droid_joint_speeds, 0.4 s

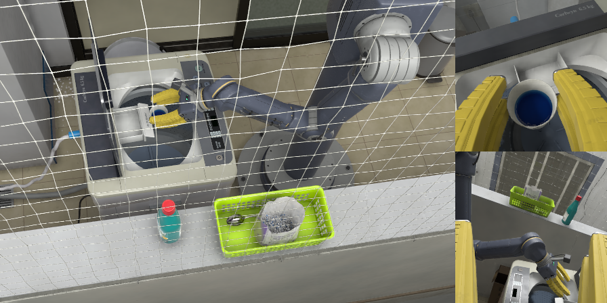R joints 31 25 3 128 -92 101 -69, 389 -129 1230, -18 98 -7, 96 19 22, 110. L joints 5 -8 -5 119 151 79 -25, 611 150 881, 85 -6 -53, -7 -100 0, 49. Camera 568 1001 2365, -10 -43 -90, -99 6 8

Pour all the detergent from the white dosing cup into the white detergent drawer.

[0.00, 0.00, 0.00, 0.00, 0.00, 0.00, 0.00, 0.00, -0.01, 0.02, -0.08, -0.04, -0.03, -0.06, 0.10, 0.58]
